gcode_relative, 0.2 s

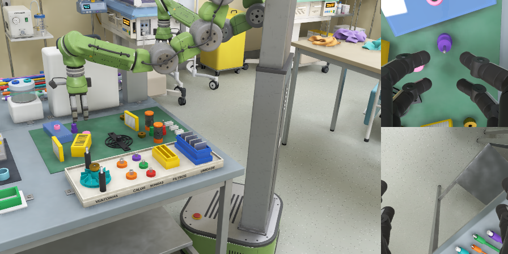R 443 -194 117, 0 0 -100, 1 100 0, 126, tips 18 -74 147, 18 74 147, -18 74 147, -18 -74 147. L 498 466 66, 0 0 -100, 61 -79 -1, 33, tips 19 24 146, 18 -24 146, -18 -23 146, -18 24 146. Base. Camera -283 1585 650, 28 -86 -43, -95 -32 3

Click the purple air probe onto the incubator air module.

T2 G91 G1 X0.5 Y-0.4 Z-7.2 A0.0 B0.0 C0.0 S32.8
